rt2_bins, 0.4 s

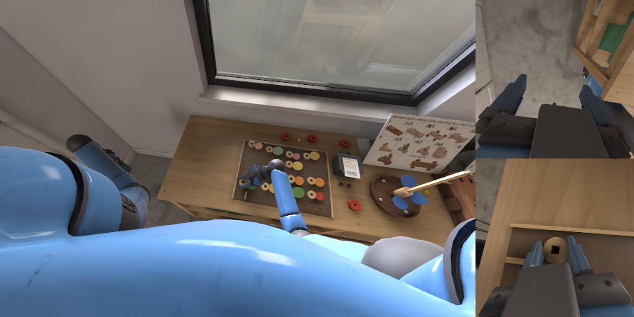R 396 27 829, -14 65 -74, 98 22 1, 42. L 341 659 917, 0 0 -100, 0 -100 0, 94. Base. Camera 94 10 1650, 47 7 -88, 15 -99 0

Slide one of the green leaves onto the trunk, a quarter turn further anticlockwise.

0 128 128 136 128 128 128 167 128 128 128 128 128 128 0 128 128 128
